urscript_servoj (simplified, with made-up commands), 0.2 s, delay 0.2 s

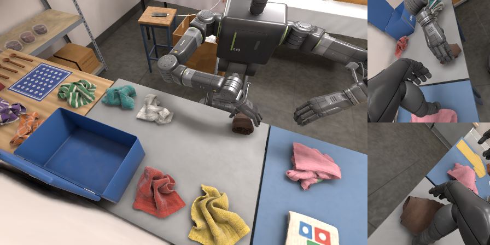R joints 86 23 -77 99 92 -65 -21, 443 55 836, 0 0 -100, -5 100 0, 96, tips 15 -13 123, 21 104 125, 4 106 125, -13 107 122, -28 102 103. L joints 98 63 -68 98 115 -81 -38, 478 258 966, 0 0 -100, -26 97 0, 55, tips 14 -12 125, 21 -82 125, 4 -82 126, -13 -82 122, -28 -85 109. Torso joints 182. Base. Camera 964 -108 1514, -53 -14 -84, -25 97 0
right: servoj([1.5055, 0.3936, -1.3437, 1.7213, 1.5997, -1.1294, -0.3644])
right: rq_move(0)
right: set_thumb([0.015, -0.013, 0.123])
right: set_index([0.021, 0.104, 0.125])
right: set_middle([0.004, 0.106, 0.125])
right: set_ring([-0.013, 0.107, 0.122])
right: set_little([-0.028, 0.102, 0.103])
left: servoj([1.7088, 1.1078, -1.1880, 1.7147, 2.0108, -1.4154, -0.6551])
left: rq_move(108)
left: set_thumb([0.014, -0.012, 0.125])
left: set_index([0.021, -0.082, 0.125])
left: set_middle([0.004, -0.082, 0.126])
left: set_ring([-0.013, -0.082, 0.122])
left: set_little([-0.028, -0.085, 0.109])
set_torso([0.182])
set_base([0.000, 0.000, 0.0000])

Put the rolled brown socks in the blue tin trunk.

right: servoj([1.4751, 0.3937, -1.3576, 1.7159, 1.5749, -1.1082, -0.3781])
right: set_index([0.021, 0.105, 0.125])
right: set_middle([0.004, 0.105, 0.125])
right: set_little([-0.029, 0.105, 0.102])
left: set_thumb([0.015, -0.011, 0.125])
left: set_ring([-0.012, -0.083, 0.122])
set_base([0.000, 0.000, 0.0002])
